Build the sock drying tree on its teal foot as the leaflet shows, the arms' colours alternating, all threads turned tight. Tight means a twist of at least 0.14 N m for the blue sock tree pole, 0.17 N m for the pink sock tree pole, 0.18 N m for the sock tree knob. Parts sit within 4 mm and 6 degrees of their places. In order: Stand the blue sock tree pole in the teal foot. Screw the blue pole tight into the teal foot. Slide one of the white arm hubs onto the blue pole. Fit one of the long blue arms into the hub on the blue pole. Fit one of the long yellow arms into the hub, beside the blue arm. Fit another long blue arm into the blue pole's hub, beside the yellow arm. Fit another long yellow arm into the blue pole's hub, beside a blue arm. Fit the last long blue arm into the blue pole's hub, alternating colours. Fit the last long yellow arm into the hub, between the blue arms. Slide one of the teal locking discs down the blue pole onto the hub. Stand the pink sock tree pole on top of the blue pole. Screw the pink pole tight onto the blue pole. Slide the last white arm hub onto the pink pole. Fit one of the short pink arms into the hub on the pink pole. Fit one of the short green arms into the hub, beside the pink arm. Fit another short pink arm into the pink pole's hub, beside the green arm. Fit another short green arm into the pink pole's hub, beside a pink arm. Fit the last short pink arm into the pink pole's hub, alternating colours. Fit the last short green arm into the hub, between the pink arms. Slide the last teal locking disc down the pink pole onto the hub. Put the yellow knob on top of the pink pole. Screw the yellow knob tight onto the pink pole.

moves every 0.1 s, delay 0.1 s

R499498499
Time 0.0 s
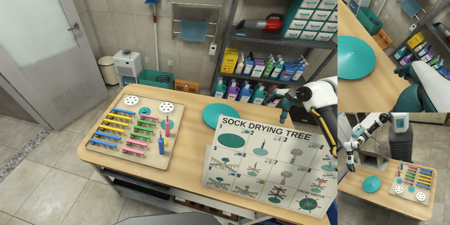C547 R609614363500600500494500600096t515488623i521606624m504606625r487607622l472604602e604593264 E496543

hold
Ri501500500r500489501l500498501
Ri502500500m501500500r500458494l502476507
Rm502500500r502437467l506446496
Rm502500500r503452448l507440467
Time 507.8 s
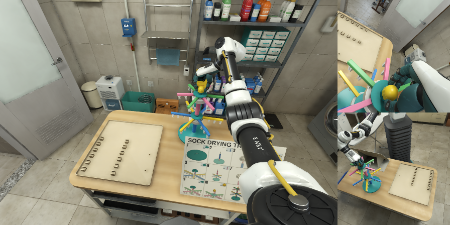C542 R537604415499600500408500540026t515525625i524567626m506566626r490541566l478539559e551579333 E470542

R499497497501516500500i499493498m500495498r500500497l501500497
R499497498501529499500t502515496i499492498m500493498r500500497
R500497498500541499500r500500497l501500498
R499498498500550500500t503517495i499490497m500491497r500500497l500500498
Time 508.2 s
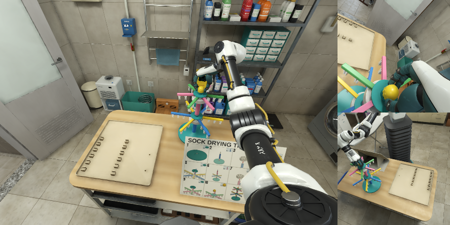C542 R537604415500600500418500558024t514527624i524566625m506567625r490540562l479539556e556585329 E470542

R499498498500553500500t503518495r500500497l500500498
R499498498501556500500i498490498l500500498
R499497499500557500500t503517495i498491498r500501497l500501498
R499497499500557500500
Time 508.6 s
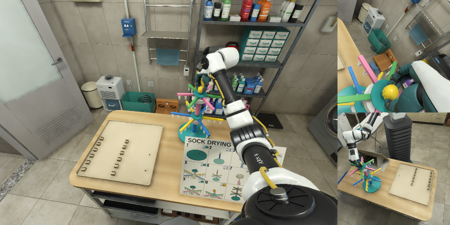C542 R537604415500600500474500596024t515527624i524566625m506566625r490540559l479539554e556595324 E470542

R499498499500557500500t502516496m499493498l500501499
R499498498500557499500t502516496i499492498r499501499l500501499
R499498498499557499500t502515496i499493498m500494498
R499498499499556499500t503514496m500495498r499501499l500501499
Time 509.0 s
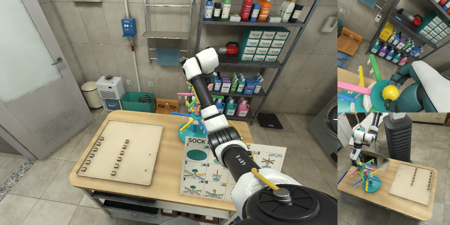C542 R538604415499600501546500589024t515527624i524565625m506565625r490541557l478541552e538599326 E470542

R499498499499554499500i498494498r500501499
R499497498499546499500t503513497
R499497498499528499500t503514497
Rt503516496r500501500
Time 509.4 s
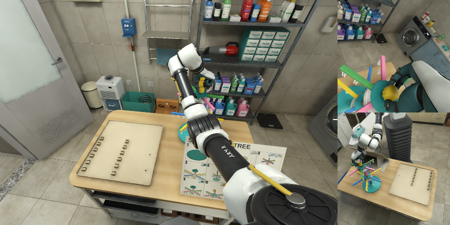C542 R538604416500600500593500537024t515526624i523565625m506565625r490542556l478542551e522588332 E470542

Ri499493498
hold
Rt503513497i500494499
R499497498500498500500t501506499i500498499m500498499
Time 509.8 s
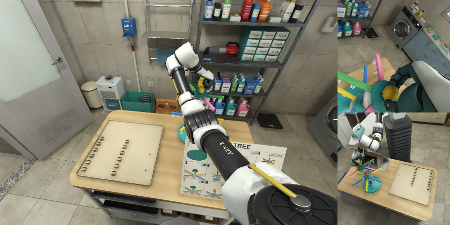C542 R538604415500600500596500529024t515526624i523565625m506565625r490543556l478542551e520586333 E470542

R499497498500494500500t500499500i500501500m500501500
R500498498500479500500t500497500i499503500m500503500
R500498498500461500500t500496500i499503500m500503500
R501499498500448500500
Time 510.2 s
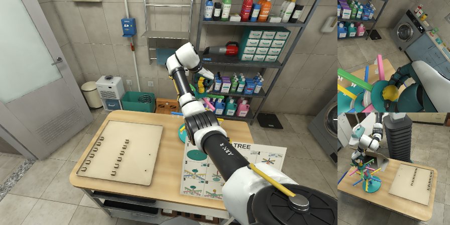C542 R538604415500600500592500539028t515524625i523567625m506567625r490543556l478542551e521588332 E470542

R501498498500443500500t500499500r500499501l500500501
R500498498500441500500i501501500m500501500r500498503l500498504
R499498498500440501500t500501500r500497504l500499503
R499498498500440501500r500499506l501498505
